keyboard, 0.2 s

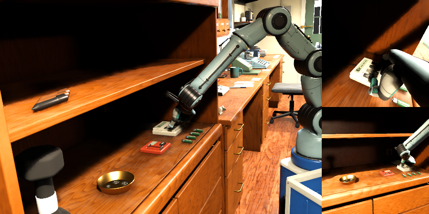R 28 441 1392, -44 85 28, 35 -12 93, 15, tips 20 33 127, 20 79 130, 7 52 88, -12 48 79, -26 46 71. Camera 498, -2 25 97, 100 6 0

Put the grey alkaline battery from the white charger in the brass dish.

> a4 f3 w2 e1
